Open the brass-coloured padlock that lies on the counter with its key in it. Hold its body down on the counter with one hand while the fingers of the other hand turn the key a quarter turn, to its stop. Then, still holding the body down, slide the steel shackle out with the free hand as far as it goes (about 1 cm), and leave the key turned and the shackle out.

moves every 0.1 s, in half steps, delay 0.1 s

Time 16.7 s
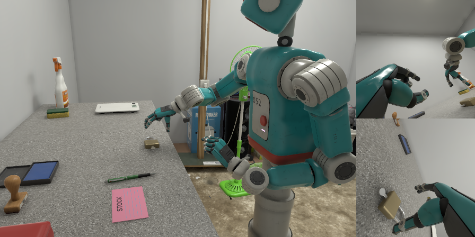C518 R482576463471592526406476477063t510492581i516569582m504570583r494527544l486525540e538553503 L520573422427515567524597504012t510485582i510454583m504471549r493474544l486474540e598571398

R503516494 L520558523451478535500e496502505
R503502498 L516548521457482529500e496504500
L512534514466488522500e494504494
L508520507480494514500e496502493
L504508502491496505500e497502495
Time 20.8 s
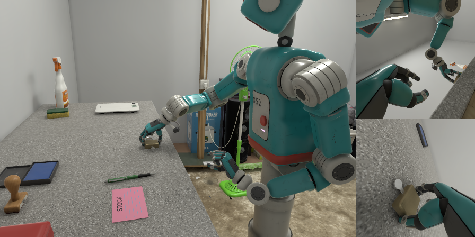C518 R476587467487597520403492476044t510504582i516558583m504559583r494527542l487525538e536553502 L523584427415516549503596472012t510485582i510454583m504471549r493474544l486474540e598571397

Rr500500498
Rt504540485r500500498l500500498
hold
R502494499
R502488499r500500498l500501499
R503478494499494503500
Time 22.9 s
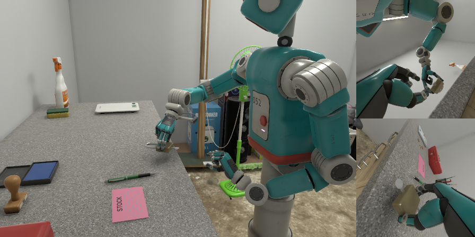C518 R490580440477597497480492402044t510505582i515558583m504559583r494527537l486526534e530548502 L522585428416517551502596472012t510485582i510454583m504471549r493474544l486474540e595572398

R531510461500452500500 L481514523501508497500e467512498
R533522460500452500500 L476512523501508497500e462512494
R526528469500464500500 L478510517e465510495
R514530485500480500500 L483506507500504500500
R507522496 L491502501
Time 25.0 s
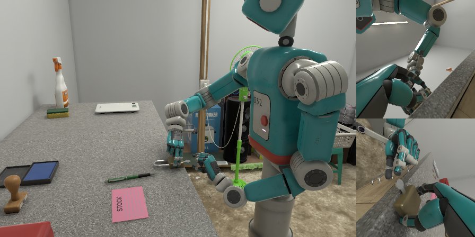C518 R498588430480597487520491402044t508504582i515558583m503558582r493528537l486527534e527553495 L511588433419511558492595470012t510485582i510454583m504471549r493474544l486474540e578576395

R502508499 L485500495
L494498497
L496498498
hold
hold
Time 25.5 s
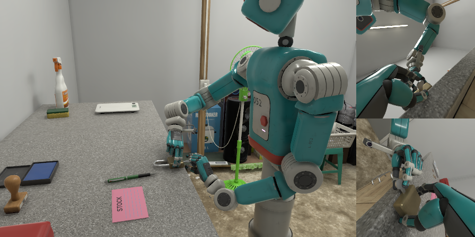C518 R497588430480597487520491402044t509504582i515558583m504558582r493528537l486527534e527553495 L508588432419510558491595470012t510485582i510454583m504471549r493474544l486474540e576576394

hold
Lt500496500i500505500
hold
Rt506540485m500480495 Lt500496500i500506500
Lt500496500i500506500
Li500506500
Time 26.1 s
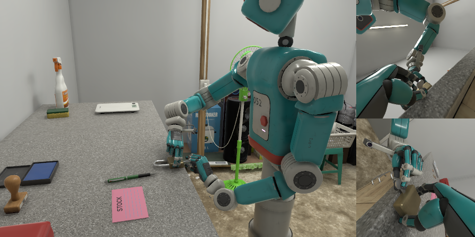C518 R497588430480597487520491402044t509504582i515558583m504558582r493528537l486527534e527553495 L508588432419511558491595470004t510480582i510461583m504471549r493474544l486474540e576576395

Lt500496500i501506499
Lt500496500i501505499
Lt500496500i500502499
Lt500496500i500501500
Lt500496501
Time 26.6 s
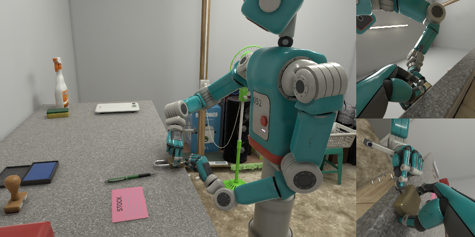C518 R497588430480597487520491402044t509504582i515558583m504558582r493528537l486527534e527553495 L508588432419511558491595470000t510475582i511464583m504471549r493474544l486474540e576576395

Lt501493497i502510496l500500499
Lt503479488i505524486m500500498r500500498l500500498
Lt505469476i508532473l501500498
Lt505468474i508532470m500500498
Li509532471m500500498r500500498l501500498
Lt504469476m500500498
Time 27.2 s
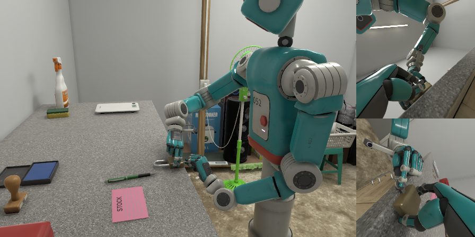C518 R497588430480597487520491402044t509504582i515558583m504558582r493528537l486527534e527553496 L507588432419511558491595470000t512472581i511465583m504471546r493474541l486474537e576576395

Li509533470m500500498r500500498
Lm500500498r500500498l500500498
hold
L504498500496502500500
L504498500487502501500m500500498r500499499l500499499
L503498498478502501500
L503496498469504502500
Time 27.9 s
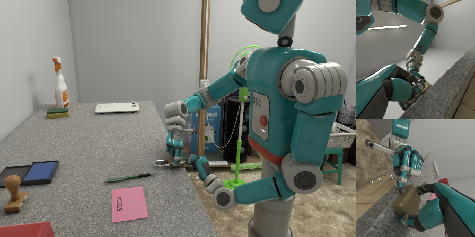C518 R497588430480597487520491402044t509504582i515558583m504558582r493528537l486527534e527553496 L507588432420514558490593464000t512472581i511465583m504471543r493474539l486474534e577576393

L504496500463504500500
L504498500462504499500
L504498500462504499500
L504498500461504497500t501470476i509534469m500499499r500499499l500499499
L504498500462504494500e489492444
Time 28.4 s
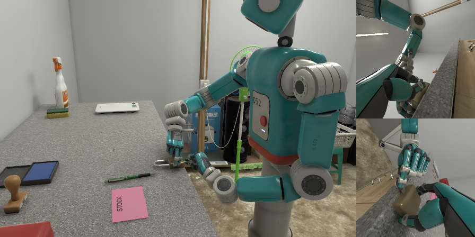C518 R497588430480597487520491402044t509504582i515558583m504558582r493528537l486527534e527553496 L507588432422533553489577437000t513471581i511465583m504471542r494473538l486473534e578576384

L503498501462502494500
L504498502462500494500
L505500501464500493500t501471477r500499499
L505498501468500493500e459478450
L506496503467500496500e485494490
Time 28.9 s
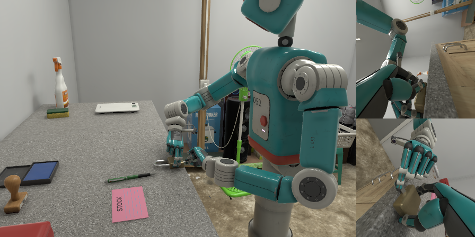C518 R497588430480597487520491402044t509504582i515558583m504558582r493528537l486527534e527553496 L507588432425553540492552415000t513471581i511465583m504470542r494472537l486472533e570571368

L505496504465498495500t500471478i509535468
L504498502463496491500
L504498500461496492500
L504498500461496492500
L503500501461496492500
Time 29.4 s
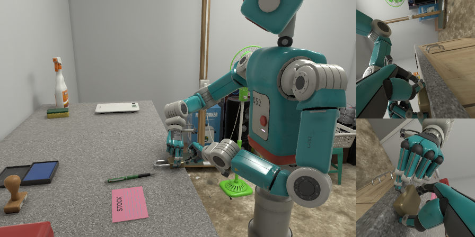C518 R498588430480597487520491402044t509504582i515558583m504558582r493528537l486527534e528553496 L508588433428567519496523403000t513471581i511465583m504470542r494471537l486472533e571574377

L503500501462496494500
L503500501464496493500
L503500501463496491500t498471478i508535467e469498522
L503500501461496492500e460494514
L503500501462496494500
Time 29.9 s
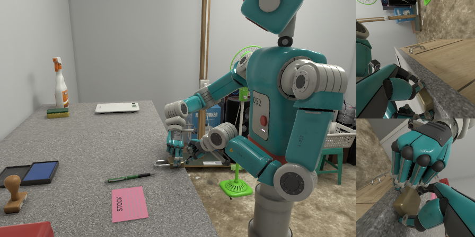C518 R498588430480597487520491402044t509504582i515558583m504558582r493528537l486527534e527552496 L507588433432573493499490401000t513471581i511465583m504470542r494471537l486472533e564574383

L503500501462496494500e464494521
L503500501462494494500
L503500501461494497500
L503502501461496497500
L503502501464496498500
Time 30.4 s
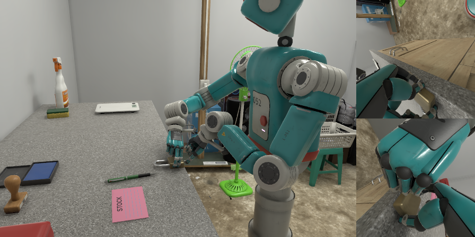C518 R497588430480597487520491402044t509504582i515558583m504558582r493528537l486527534e527553496 L508588433437569465502457410000t512471581i511465583m504470542r494471537l486472533e556572390

L503500498468496497500
L503500498476496498500e478490515
hold
R502508499 Lt498472478i508536467
hold
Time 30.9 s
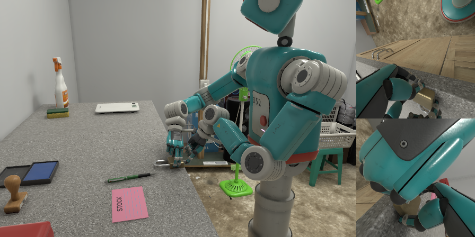C518 R497588430480597487520491402044t510504582i515558582m504558582r493528537l486527534e527553495 L507588433439562451503439420000t512471581i511464583m504470542r494471537l486472533e552571393

hold
L502500499
L502500499500500500500
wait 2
L504498495511500503500t499476485i506531478
L506498494524498505500t498491496i502512495
L504498495528498505500t500501500i500499500
L504498495529500506500t500503500i499496500
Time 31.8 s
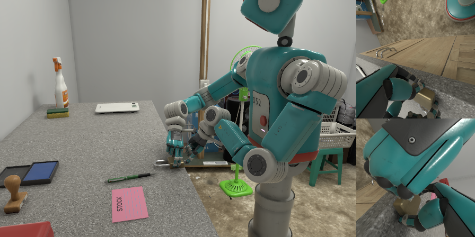C518 R497588430480597487520491402044t510505582i515558582m504559582r493528537l486527534e527553495 L508588433438566458505449414000t512472581i511464583m504470542r494471537l486472533e555572390

L504498495530500508500t500504500i499495500
L502500496531500505500t499511500i500491499m500501502r500501503l500501502
L501498497531500505500t498510501r500501502l500501504
L505498497529500506500i500496500m500501505r500501504l500501503
L520496498521502504500m500500504r500501502l500501503
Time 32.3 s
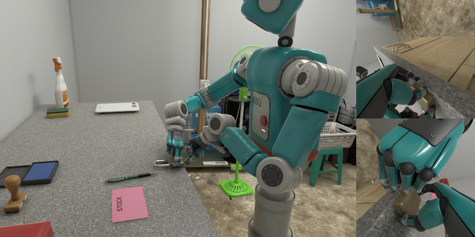C518 R497588430480597487520491402044t510505582i515558582m504559582r493528537l486527534e527553495 L508588433434571476507474404010t511482582i510454582m504471543r494472539l486473536e561574383

L534492494515502498500t499501500m500500504r500500501l501501502
L534482476517502490500m500500501r500501503l501500502
L525472456523500480500m500500502
L502470443525496476500l500500501
L477472440527492475500
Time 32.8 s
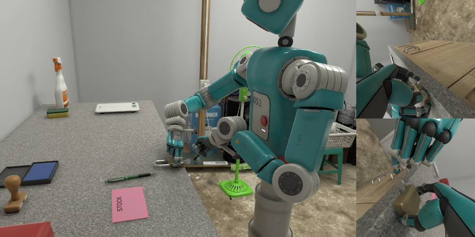C518 R497588430480597487520491402044t510504582i515558582m504559582r493528537l486527534e527553495 L514584427440580491505493400011t510484582i510454583m504472548r494474543l486474539e565572374

L457476442528490477500
L447480448528490477500
L438482457527488475500
L431486468525486476500e454486508
L428490491526486478500
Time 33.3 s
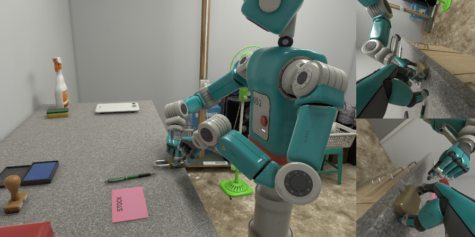C518 R497588430480597487520492402044t510504582i515558582m504559582r493528537l486527534e527553496 L501579414459591508516515402011t510484582i510454583m504471549r494474543l486474539e557567368

L430496510528488477500
L440500532525488476500
L453504550524488474500e451484542
L469508562523486473500e460484535
L482510561523486475500e470486529
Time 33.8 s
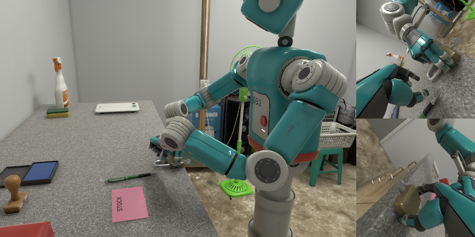C518 R497588430480597487520491402044t510505582i515558582m504559582r493528537l486527534e527553496 L486579421479594527532532411011t510484582i510454583m504471549r494474543l486474539e543564377

L493514548517488481500e485494522
L502516531511492487500
L505516516506496494500
L505516504
L503518498
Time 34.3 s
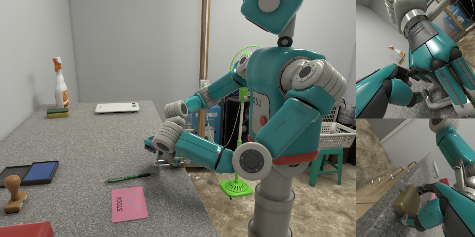C518 R497588430480597487520491402044t510505582i515558582m504559582r493528537l486527534e527553496 L484583431488593536544537418011t510484582i510454583m504471549r494474543l486474539e542564381

L502518499
L502512499500500500500
L502508499
hold
hold
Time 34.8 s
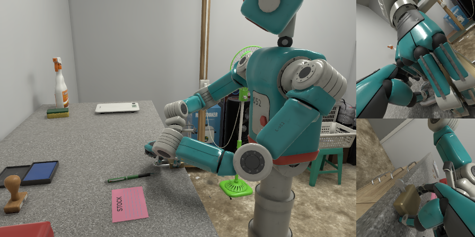C518 R497588430480597487520491402044t510505582i515558582m504559582r493528537l486527534e527553496 L484587431489593536544537418011t510484582i510454583m504471549r494474543l486474539e542564382

hold
L496500498
L491498496
L487498494t499501500
L485500495
L483500494t496501500
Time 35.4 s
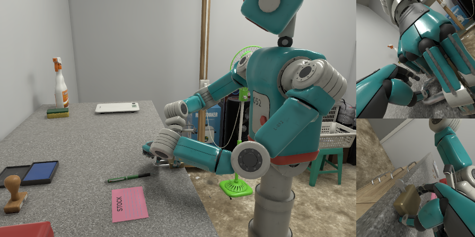C518 R497588430480597487520491402044t509505582i515558582m504559582r493528537l486527534e527553496 L482587430489593536544537418011t515484582i510454583m504471549r494474543l486474539e540562383

L483500494t492501500
L483500494t491501500
L483500494t488500500
L485500495t487499500
R504510500 L488500495t485498500
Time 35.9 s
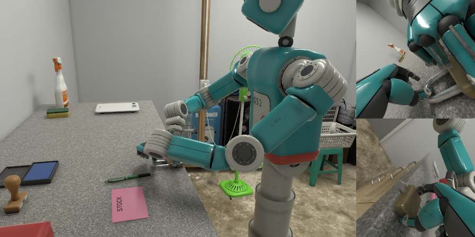C518 R497588430479597487520491402044t508505582i515558582m503559582r493528537l486527534e527553495 L478586430489593536544537418014t520486582i510454583m504471549r494474543l486474539e537559385

Lt483498500
Lt481497499
Lt480496499
Rt509539486i501477497m500479495 L497502495t479495498
Lt478494498
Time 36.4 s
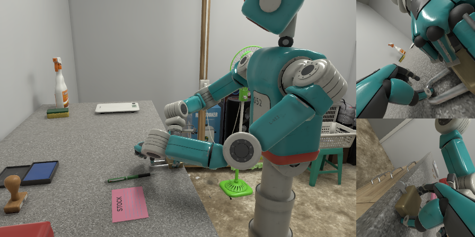C518 R497588430479597487520491402044t506505582i515558582m503559582r493528537l486527534e527553495 L477586430489593536544537418014t520487582i510454583m504471549r494474543l486474539e536559385

L498500497
L506498499t478494498
R504508500t511539485i498478496m500479495 L516496500t477493497
L519494501t478493496
L517488502t481494496
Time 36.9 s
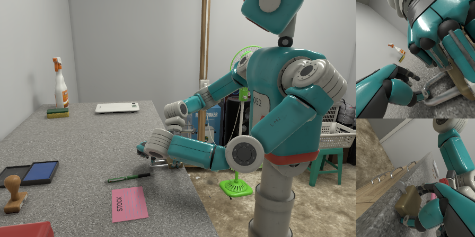C518 R497588430479597487520491402044t507505582i517558583m502559582r493528537l486527534e527553495 L479586430489593536544537418011t509484582i510454583m504471549r494474543l486474539e539561384

L509476499t485495496
R507504500 L503464494
R504490502500504500500 L505452481499504503500t496498499
R501472509500512500500 L517446465500506504500t510503503
R490466519500528500500 L529448446498510508500t512504503e508490447
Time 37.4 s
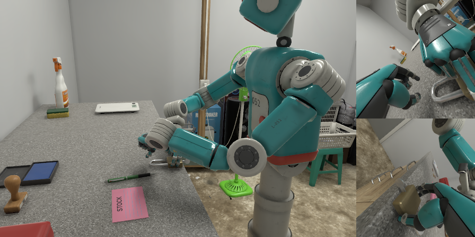C518 R496586431479597488517492402044t517504582i516558583m501557583r493528537l486527534e528552497 L481577426488593536542537417008t499481580i510454583m504471549r494474543l486474539e539561379

R480470530500544500500t500540485i498477496m502483496 L540454433497514511500t511503502
R476480535500550500500t497540485 L545464426495516512500
R475488537500552500500 L548474424494518513500t503501500
R475492537500552500500t495540485 L551482424495520515500
R477494536500552500500 L550486427495520515500
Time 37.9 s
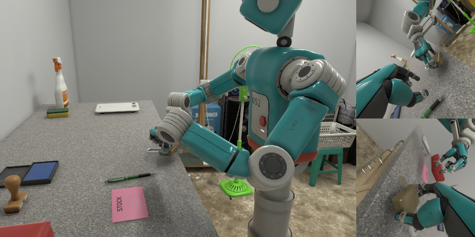C518 R490581441476597498473492404044t516504582i516558583m503557583r493528537l486527534e531548503 L492568408483592534524537411011t510484582i510454583m504471549r494474543l486474539e548559363

R480496537500550500500 L542492441495516512500
R480496537500550500500t499540485m501481494 L531496457496512509500
R479496540500552500500 L518498476
R481498539500552500500
R481500539500552500500 L503500501500502500500
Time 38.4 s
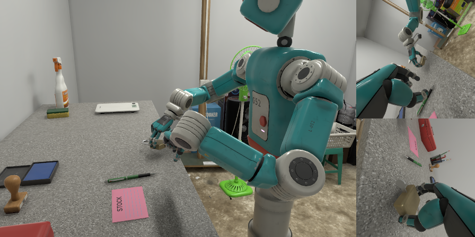C518 R483581451478597509433492427044t508505582i517558583m504559583r493528537l486527534e535549505 L499567398479592533514536408011t510484582i510454583m504471549r494474543l486474539e554558356

R483498538501552502500
R484500540501550502500
R485504539500550500500t506539486m499478494
R485514539500550500500
R487522538500548500500
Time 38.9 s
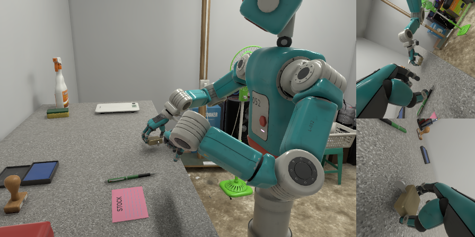C518 R478583462485597518407491465044t509505582i517558583m504559583r493528537l486527534e536552503 L499567398480592533513536408011t510484582i510454583m504471549r494474543l486474539e554558356

R493528525500532500500
R499528510500514500500
R503518501
hold
hold
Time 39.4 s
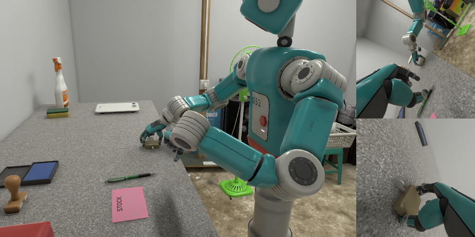C518 R477588465488597520402492480044t508505582i516558583m503559583r493528537l486527534e537555501 L499567398480592533513536408011t510484582i510454583m504471549r494474543l486474539e554558357

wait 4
Rt506539486m500479495
hold
hold
Rt503522497i499488500m501489499
Rt499500500i500499500m500499500
R503500501t500498500i500502500m500502500
Rt500496499i500504500m500504500
R504498500t501489498i500509500m500510500r500500501l500500501
R503496498t502485497i499507500r500498502l500499502
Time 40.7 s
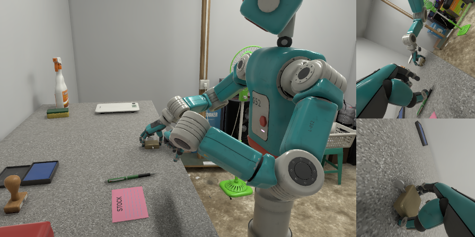C518 R477588466488597520402492480052t508500581i516562583m503562583r493528537l486527534e537555501 L498567398480592533513536408011t510484582i510454583m504471549r494474543l486474539e553558357

Rt501490499i499506499m501506500r500499504
R502494499t501498501r500499502l501498502
R504482500501500502500t500503502r500500501l501499502
R507466500r500500501
R514448501500500504500l500500501
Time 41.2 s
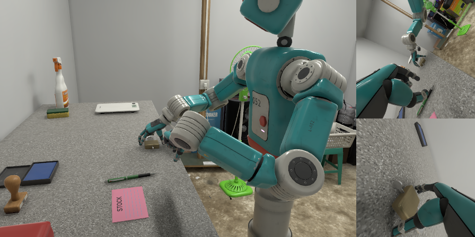C518 R477585465487597520402491480063t510491581i516570582m504570583r493527540l486525537e536554502 L499567398480592533513536408011t510484582i510454583m504471549r494474543l486474539e553558357

R525434499502500511500r500500501l500500501
R540434498501500518500r500500501l500500501
R552444498501500525500r500500501l500500501
R550462499500500523500r500500501l500500501
R538478499501500518500r500500501
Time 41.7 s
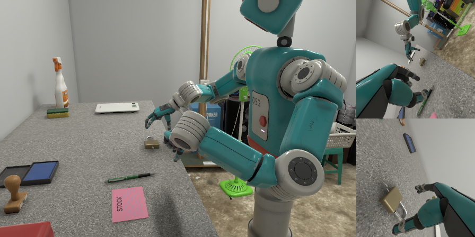C518 R485570465473594520405477480063t510492581i515570582m504570583r493527542l486525538e540548508 L499567398480592533513536408011t510484582i510454583m504471549r494474543l486474539e554558357

R522490499501500509500r500500501
Rr500500501
hold
hold
hold
hold
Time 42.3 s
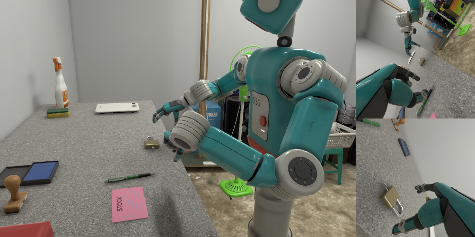C518 R489568465468592520406472479063t510492581i515570582m504570583r493527543l486525539e542547510 L499567398480592533513536408011t510484582i510454583m504471549r494474543l486474539e553558357

R504500502
hold
hold
hold
hold
hold
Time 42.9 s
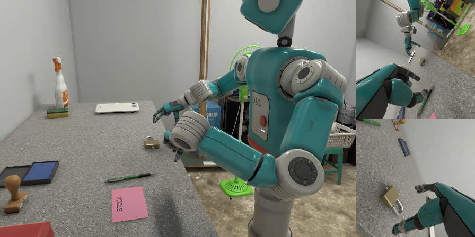C518 R489569465468592520406472479063t510492581i515570582m504570583r493527543l486525539e542546510 L499567398480592533513536408011t510484582i510454583m504471549r494474543l486474539e553558357

hold
hold
hold
hold
hold
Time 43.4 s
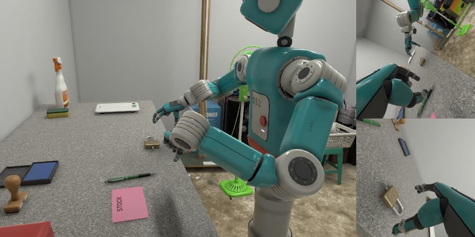C518 R489569465468592520406472479063t510492581i515570582m504570583r493527543l486525539e542547510 L499567398480592533513536408011t510484582i510454583m504471549r494474543l486474539e553558357

done
